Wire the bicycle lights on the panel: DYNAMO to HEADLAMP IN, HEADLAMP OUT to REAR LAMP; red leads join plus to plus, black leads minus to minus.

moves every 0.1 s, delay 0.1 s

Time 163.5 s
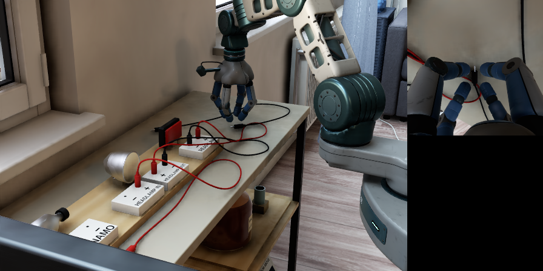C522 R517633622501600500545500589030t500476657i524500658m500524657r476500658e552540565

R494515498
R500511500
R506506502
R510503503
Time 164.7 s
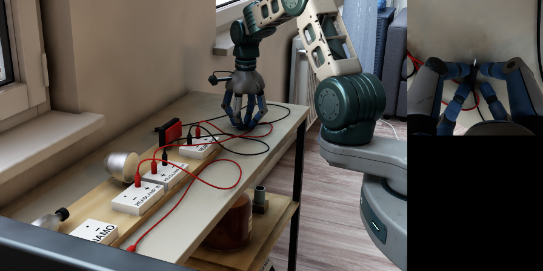C522 R528638625500600500545500589030t500476657i525500658m500524657r476500657e556540568

hold
hold
R504500500500505500500
R507500499500510500500
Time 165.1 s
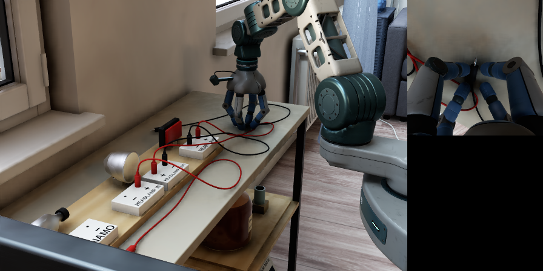C522 R528638625500600500547500588030t500476657i525500658m500524657r475500657e557540568

R508500499500512500500i499500499
R507500499500511500500i499500500
R505500499500507499500
R502500500r500500501
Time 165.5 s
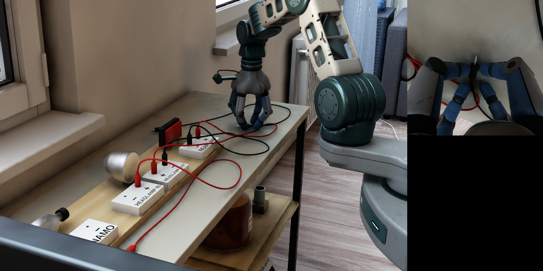C522 R531638625500600500560500580030t500476657i524500657m500524657r475500657e558539567

R500500500500500500500r501500500
hold
hold
hold
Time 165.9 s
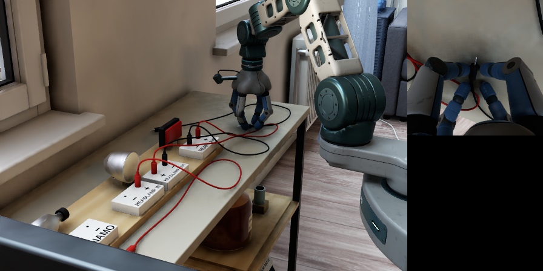C522 R531638625500600500560500580030t500476657i524500657m500524657r476500657e558539567

R500501499500506500500
R500502498500512500500i501500500
R500502497500514500500
R501503497500513500500
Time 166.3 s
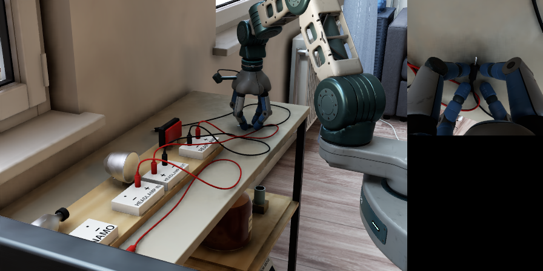C522 R531638624500600500570500572029t500476657i524500657m500524657r476500657e558539566

R500503498500508500500
hold
Rr498500501
Rt500504501i496500501m500496501r503500501
Ri496500500m500496500
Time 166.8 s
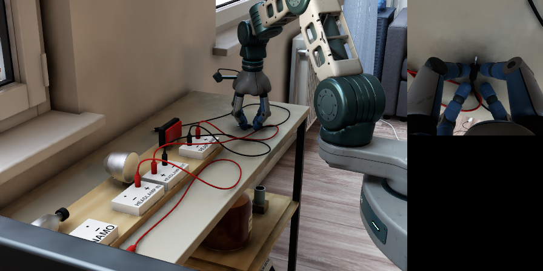C522 R531638624500600501575500567029t500477657i524500657m500524657r477500657e558539566

Rt500505500i495500500m500495500r504500500
Rt500505500i494500500m500494500r505500500
R502503501500501499500t500503498i496500498m500496498r504500498
Rt500505498i493500497m500494497r506500497
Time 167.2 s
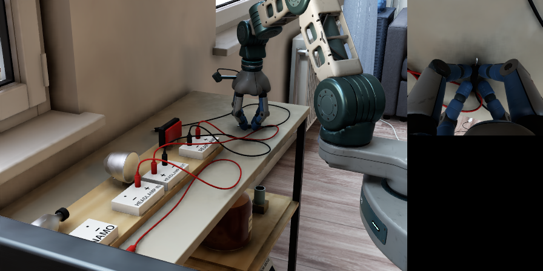C522 R531638623499600500575500567019t500481658i520500658m500518658r481500658e558539566

R501503500
R497500500t500505498i493500497m500496498r505500498
R491498500r503500499
R476497501
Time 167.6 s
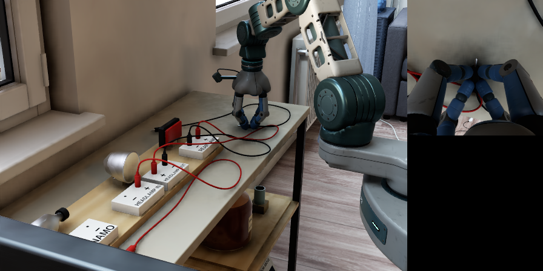C522 R530638624500600500575500566013t500482657i519500657m500514655r485500655e557539566

R464498501
R463499502r501500500
R468500502
R471500502
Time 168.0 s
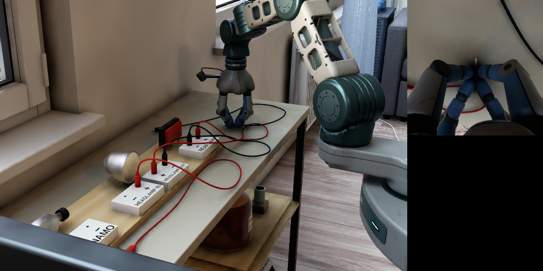C522 R517637625501600500575499566013t500482657i519500657m500514655r485500656e550544568

R473501502
R484502501
R496503500t500503499i494500498m501498499r501500500
R501502500t500501500i498500499m500499500
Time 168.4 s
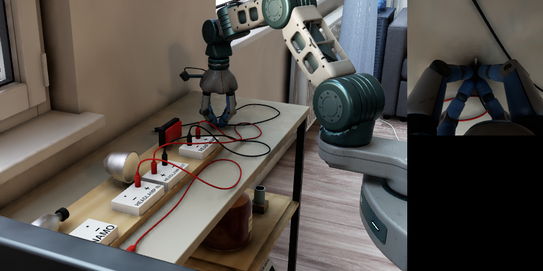C522 R508638625501600500575499566013t500482657i519500657m500514655r485500656e546547569

Rt500499500i501500500m500501500r499500500
Rt500497500i503500500m500504500r496500500
Rt500495500i505500500m500506500r494500500
Rt500493500i506500500m500508501r491500501
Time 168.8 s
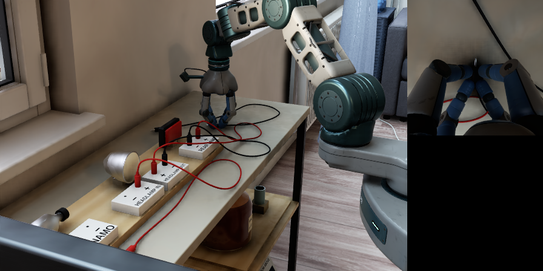C522 R508638625500600500575500566017t500480657i521500657m500516655r484500656e546547569

Rt500493500i507500500m500507502
Rt500494500i506500500m500505502r495500501
Rm500503501
Rt500497501m500502501
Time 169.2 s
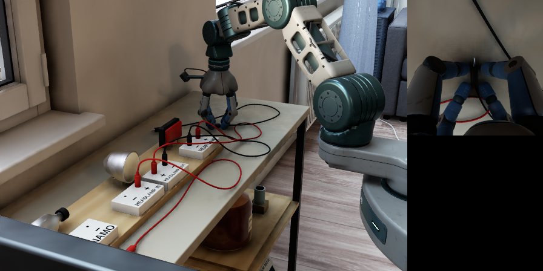C522 R508638625500600500575500566032t500473657i527500657m500523657r476500657e546547569

Rt500503500i495500499m500497499r504500499
Rt500505499i492500498m500494498r506500498
Rr506500498
R501500500i496500499m500497499r503500499
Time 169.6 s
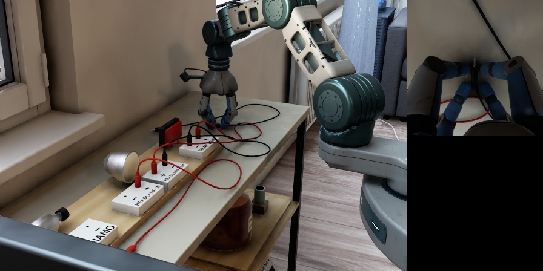C522 R508638625500600500575500566025t500476656i522500656m500520656r480500656e546547569

R506499500500497500500t500499501i503500502m500505502r495500502
R511500500500496500500t500498501i504500502m500504502r496500502
R509502500500497500500t500501500i499500500m500499500r501500500
R503504500t500500501i501500501m500502501r498500501
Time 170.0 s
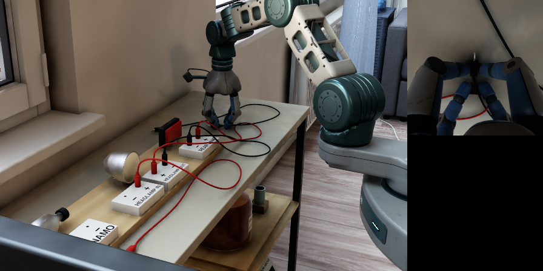C522 R511638625500600500573500569028t500476657i524500657m500523657r477500657e547546569

R501505500
Rr496500501
Rt500504501i497500501m500497501r503500501
Ri496500501
Rt500505500m500496500
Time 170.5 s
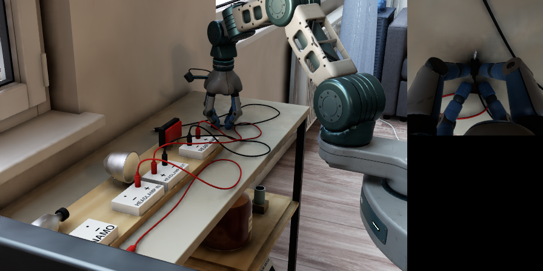C522 R511638625500600500572500570025t500478658i522500658m500522657r478500657e548546569

Ri497500500
Rt500504498i494500497m500495497r505500497
Rt500505498i492500497m500492497r508500497
Rt500505498r507500497
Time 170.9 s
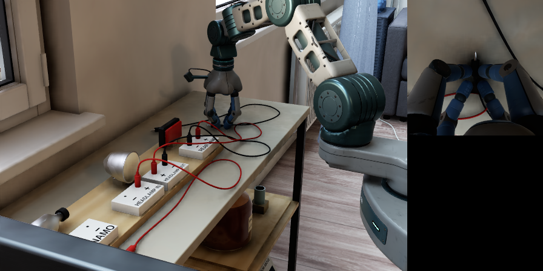C522 R511638625499600500572500570017t500481657i519500657m500517656r483500656e548546569

Ri493500497
Rm500498499
hold
hold
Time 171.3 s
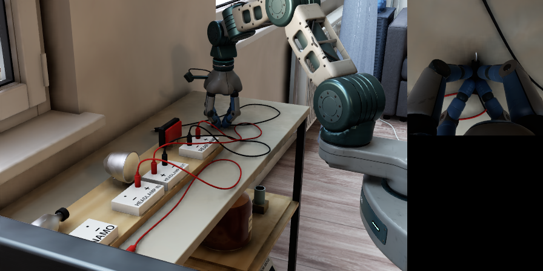C522 R511638625499600500572500569013t500481657i518500657m500513655r487500655e548546569

R501499501
R501492501
R500483500
R500478498500498500500
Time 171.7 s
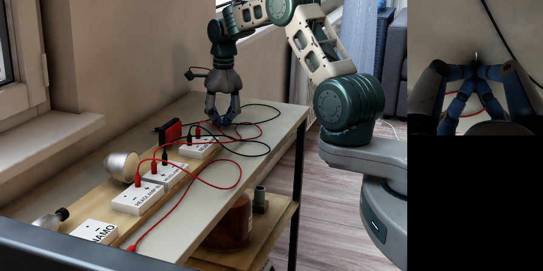C522 R512635625500600500572500569012t500481657i518500657m500513655r487500655e549545568

R502480495500488500500
R504483491500477500500
R505484486500470500500
R505484484500466500500
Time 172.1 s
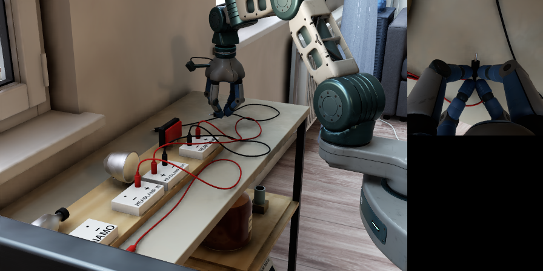C522 R513627622500600501550500587012t500481657i518500657m500512655r488500655e551540564

R507484480500465499500
R509484474499466499500
R513484463499469499500
R516485453499472500500
